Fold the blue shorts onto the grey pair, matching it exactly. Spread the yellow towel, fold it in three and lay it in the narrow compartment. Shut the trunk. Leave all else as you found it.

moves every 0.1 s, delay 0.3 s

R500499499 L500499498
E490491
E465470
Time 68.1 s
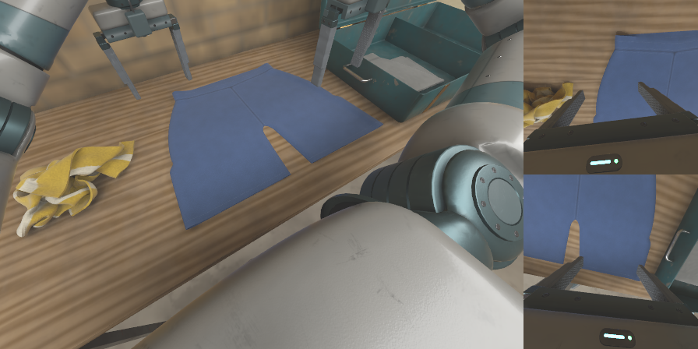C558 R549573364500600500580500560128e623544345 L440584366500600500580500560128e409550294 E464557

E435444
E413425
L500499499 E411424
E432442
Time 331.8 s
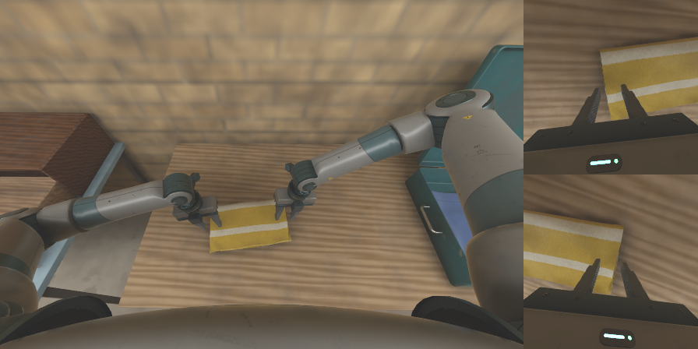C554 R526686326486599498598514513050e606573329 L458686317513599501598487513049e371614283 E500554

hold
L500500499
hold
hold
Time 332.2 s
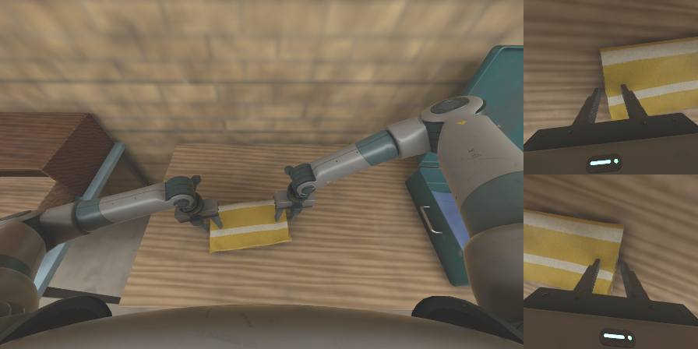C554 R526689326486599498598514513050e606575329 L458689317514599502598486513049e371615283 E500554

R500500499 L501500499
R500501499 L501501499
R500502499 L501502499
R500502499 L501503499
R500503499 L501503499
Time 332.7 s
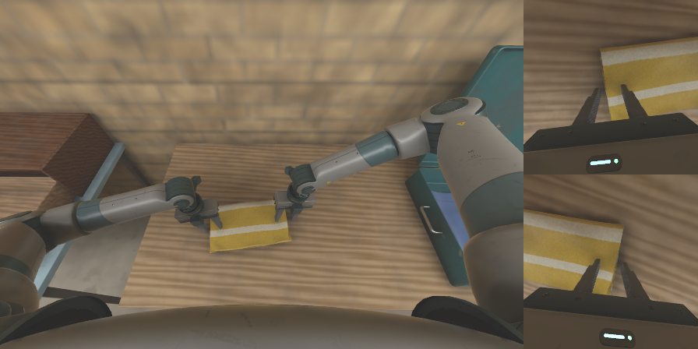C554 R526689326486599498598514513050e606576329 L458689317514599502598486513049e371615283 E500554

R500503499 L501503499
R500503499 L501503499
R500503499
L501502499
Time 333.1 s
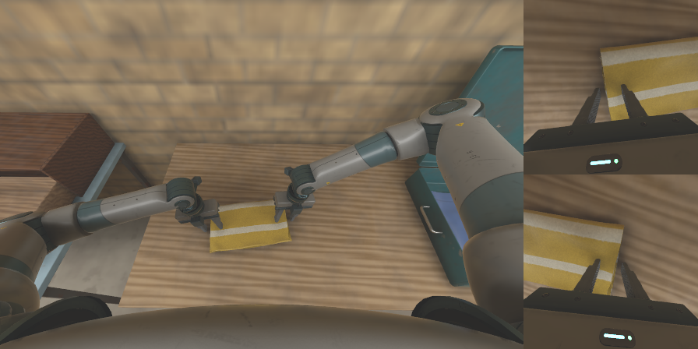C554 R526690326486599498598514513050e606577329 L458690318514599502598486513049e371616282 E500554

hold
hold
hold
R500502499500500499495 L501501499500500501496
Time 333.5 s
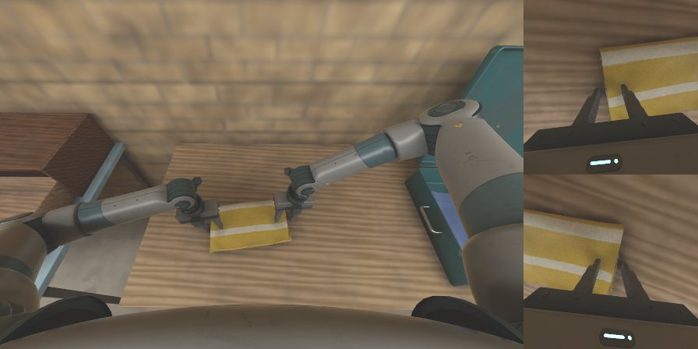C554 R526691327486599498598514513050e606577329 L458691318514599502598486513049e371616282 E500554

R499502499 L502502499
R499502499500500499496 L503502499500500501493
R498501499 L502502499
R499502499500501500493 L502502499500500501496
R498502499
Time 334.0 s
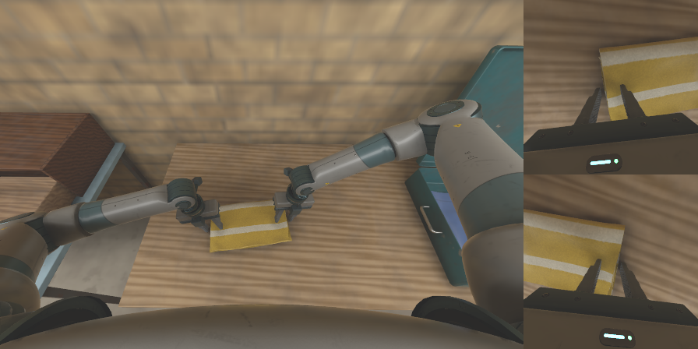C554 R525691327486599498598514514042e605577329 L459691318514599502598486513041e372616283 E500554

R500502499500500499496 L502502499500500501493
R499502499500500499500 L502502500
R499502499500500499493 L501502499500500501495
L501502499
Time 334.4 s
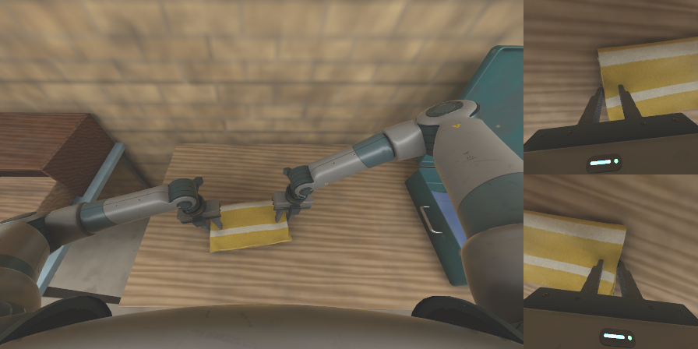C554 R524691326485599498598515513032e605577330 L460691318514599502598486513031e372616283 E500554

R499503498500500499495 L501502499500500501493
R499502498 L502503499
R499503498500500499494 L502503500499500501493
R499502498 L502502500
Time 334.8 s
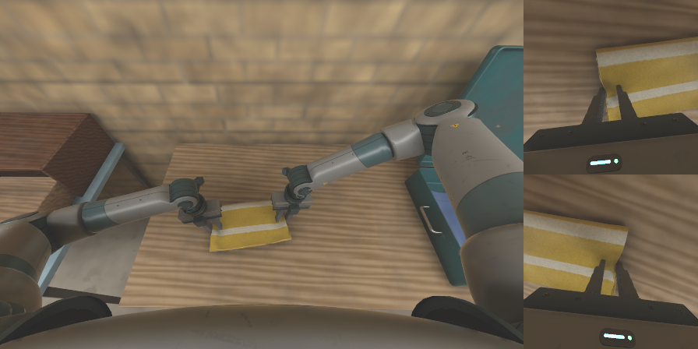C554 R523690327486599498598514513023e604577330 L460690318514599502598486513023e373617284 E500554

R499503499500500499494 L502503499500500501493
L502502499
R499503499500500499494 L502503499500500501494
L502503499
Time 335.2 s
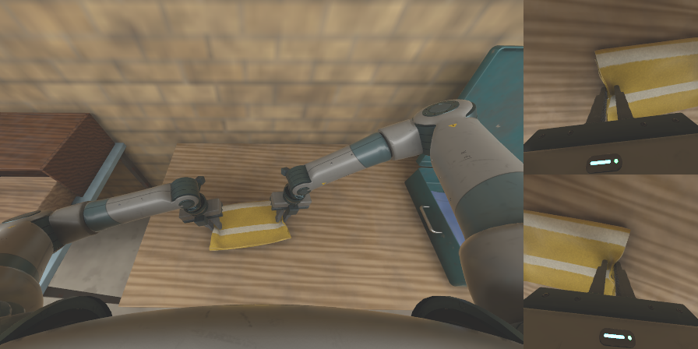C554 R522690326486599498598514513015e603578330 L461690318514599502598486513015e374617284 E500554

R500503498500500499496 L501503499499500501495
R500503498 L502502499
R500503498
R500502498 L502503499
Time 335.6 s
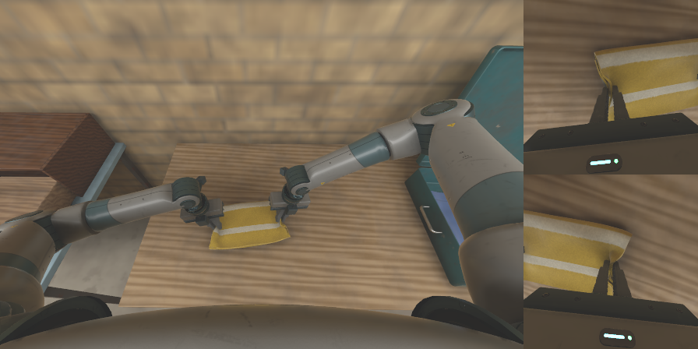C554 R522690326486599498598514513008e603578331 L462690319514599502598486513008e374617285 E500554

R499502498
hold
L501502499
hold
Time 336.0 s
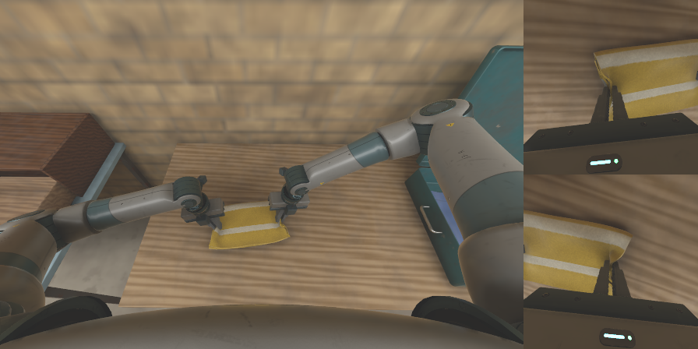C554 R521690326487599498598514513008e602578331 L462690319513599502598486514008e375618285 E500554

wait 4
R501498498 L500499498
R501494498 L500495498
R501489499 L500490498
R500485499 L500486498
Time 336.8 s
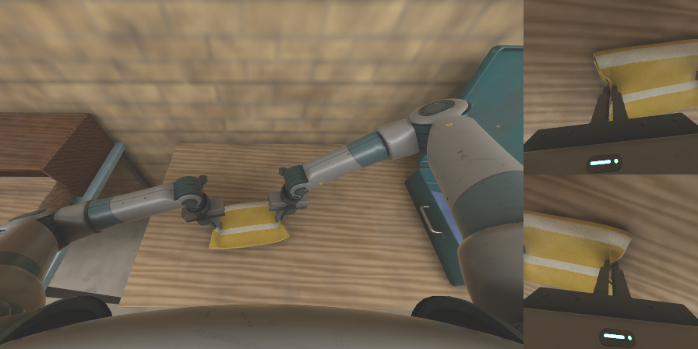C554 R521690326487599498598513513008e602578331 L462690319513599502598487514008e375618285 E500554

R500481499 L500482498500500500500
R501479499500500501500 L499479499
R501477499 L500476499
R501476499 L500476499500501500500
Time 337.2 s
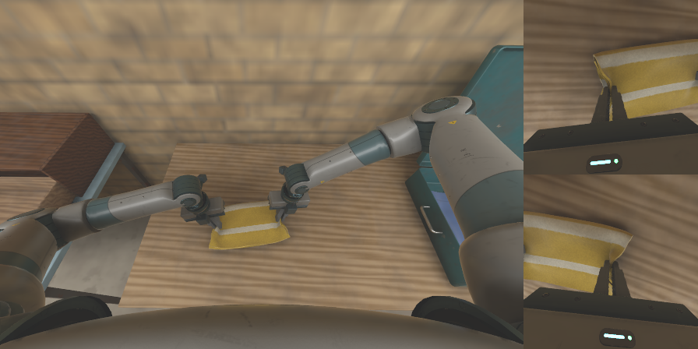C555 R521686326487599498598513513008e603575331 L463686318513599502598487514006e375616286 E500554

R501476500 L500476499
R501477499 L500477500
R501478500500501500500 L500478499500500500500
R501480499 L500480498
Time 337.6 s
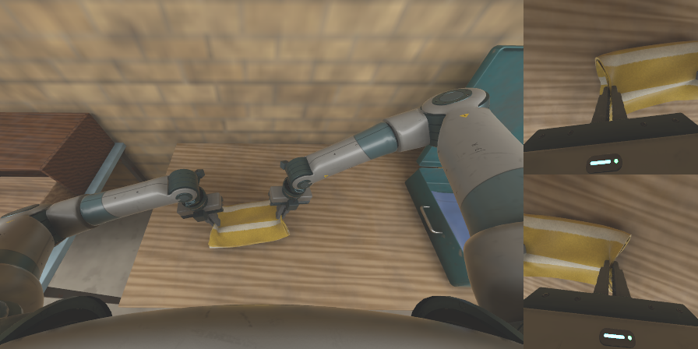C554 R521680326486599498598514513008e604571331 L463680318514599502598486513006e374614287 E500554

R501483499 L500483498
R501486499 L500486499
Re500492501
hold
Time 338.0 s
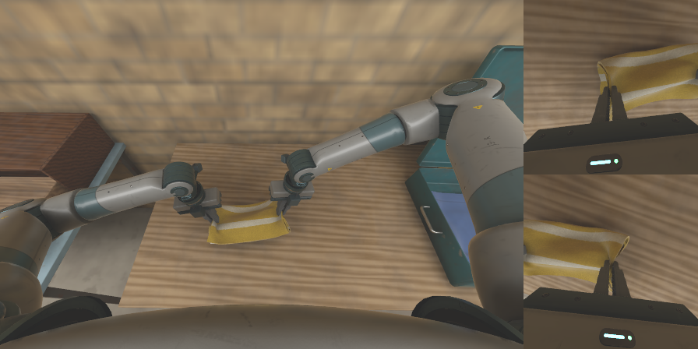C555 R521672326486599498598514513008e606566331 L462673318514599502598486513006e373612289 E500554

hold
R500499499 L500499499
hold
hold
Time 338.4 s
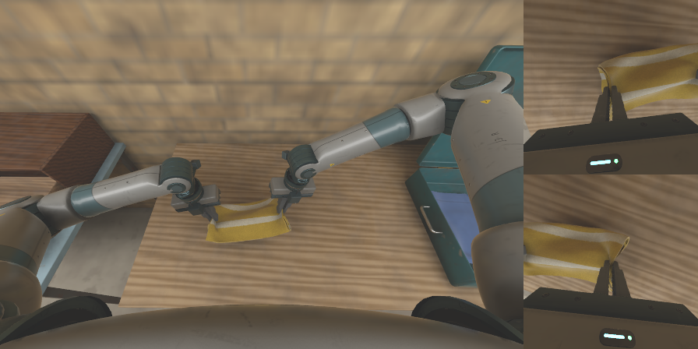C554 R521669326486599498598515513008e606563331 L462669318514599502598486513006e373611290 E500554

R501496499500502500500 L500495503500502500500
R502493498501503499500 L501492507500504500500
R502489498501506499500 L501488512500506500500
R503487498500507500500 L501487514500507500500
R503485498500509500500 L501485515500509500500
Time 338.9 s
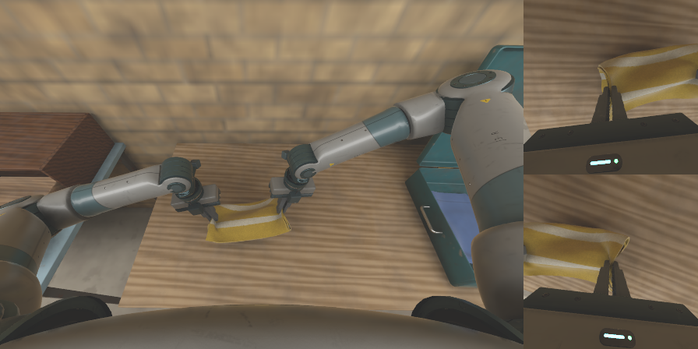C554 R521669326486599498598514512008e606563331 L462669318514599502598486512006e373610290 E500554

R503484497500510500500 L502483517500510500500
R503482497500511500500 L503482519500511500500
R503481497500512500500 L503481521500512500500
R502480497500513500500 L504480523501513501500
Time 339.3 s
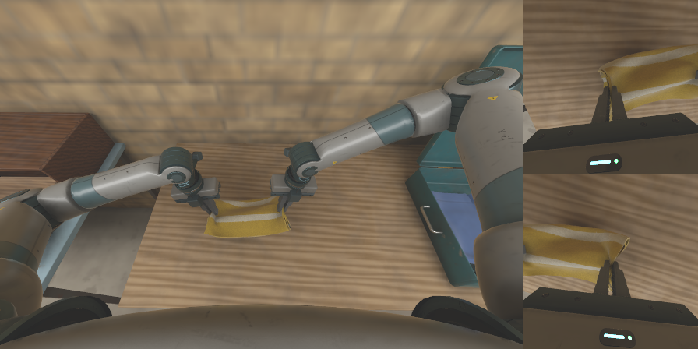C555 R522665325486599499599514505008e608561330 L463665323514599500599486505006e374608293 E500554

R501480496500513500500 L504479524501513501500
R501480496500514500500e500488500 L505479525501514500500
R501480496500515500500e501488500 L506479526500515500500e512482522
R500479497500515500500 L506479527500515500500
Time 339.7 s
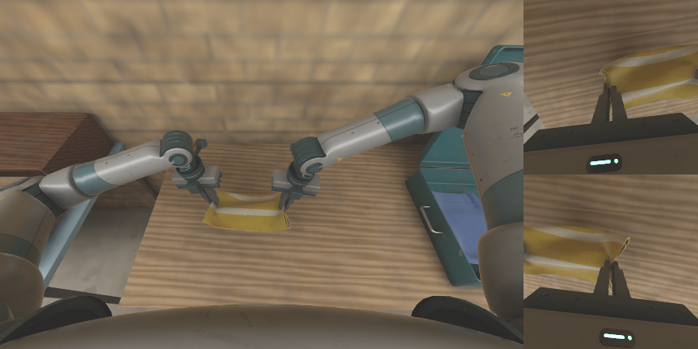C555 R522659325486599501599514492008e610558330 L463659330514599499599486491006e376604299 E500554

R499479497500516500500 L507479528500516500500
R499481497500516500500 L508480528500516500500
R498481497500516500500 L509480528501516500500
R497482497500516500500 L510481527501516501500
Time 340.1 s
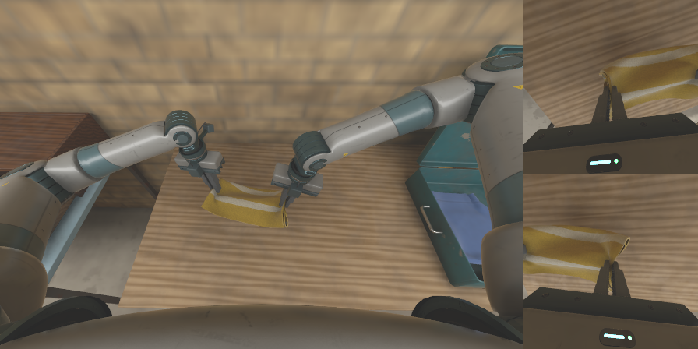C555 R522652324486599504596514475008e610555329 L465652339514599496596486475006e380598306 E500554

R496483497500516500500 L510482527501516501500
R495484497500516500500 L511484526500516501500
R495486498499515500500 L511485525500515500500
R494487499499515500500 L512486524501515500500
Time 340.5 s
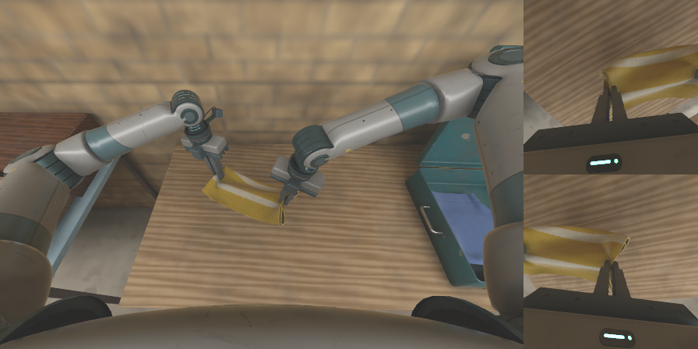C555 R522646323487599506590514458008e610552329 L468646348513599494590486458006e385593313 E500554

R494488499500514500500 L511488523501514500500
R494489499500514500500e491493503 L511489521501514500500
R494491499500513500500 L511491520501513500500e521490515
R494493500500512500500 L511492518501512500500
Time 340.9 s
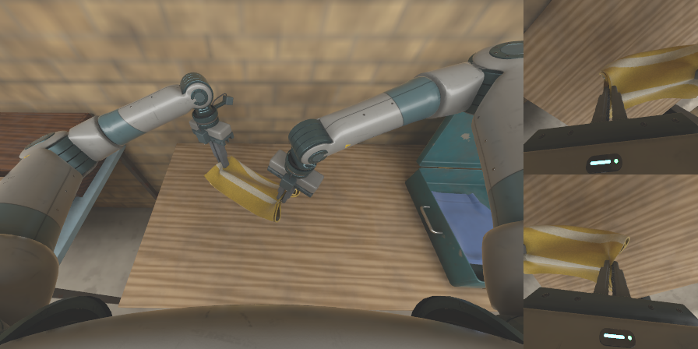C555 R520641323488599508581514443008e608550330 L472641357512599491581485443006e392589319 E500554

R494493500500511500500 L510493516501511500500
R495495500500510500500 L509495514501510500500
R496496500500509500500 L508496513501509500500
R496497500500508500500 L508496511501508500500
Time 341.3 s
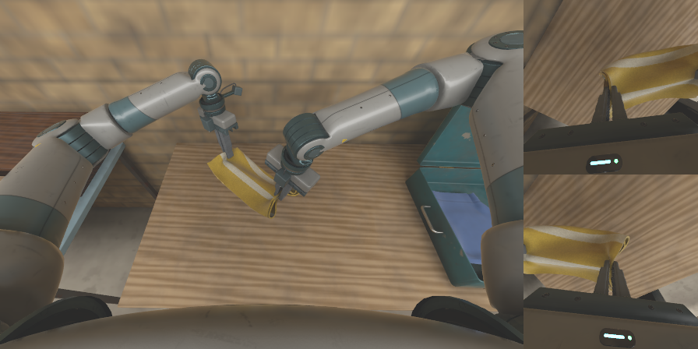C555 R518638323490599510571514431008e604547331 L475638364510599490571486431006e399585324 E500554

R496498500500507500500 L507497509500507500500
hold
hold
hold
